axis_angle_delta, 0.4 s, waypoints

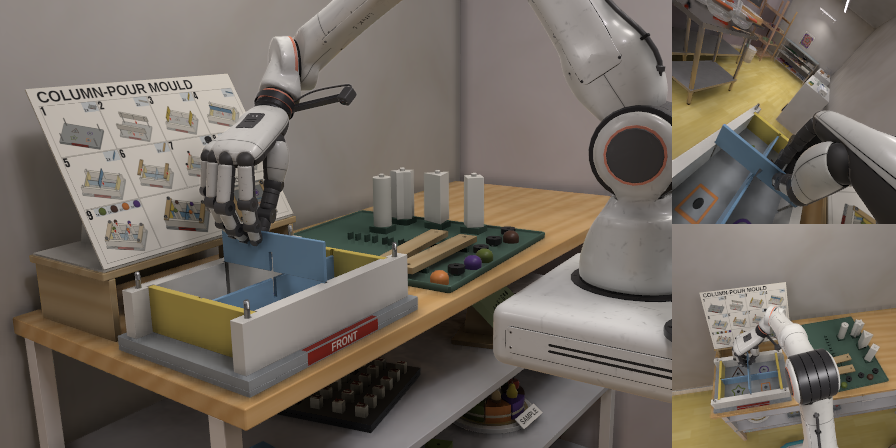R 566 201 153, -3 10 -99, -10 99 10, 1, tips 21 54 176, 29 77 178, 5 75 178, -18 73 173, -39 74 155. Base. Camera -218 1007 426, 60 -77 -23, -79 -61 -4

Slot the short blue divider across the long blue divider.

position: 0.0 0.0 -0.5; gripper: 0.0; thumb: 0.1 1.8 -0.6; index: -0.1 -1.3 -0.5; middle: 0.0 -0.3 -0.1; ring: 0.0 -0.2 -0.1; little: 0.0 0.0 0.0
base: 0.0 0.0 0.0
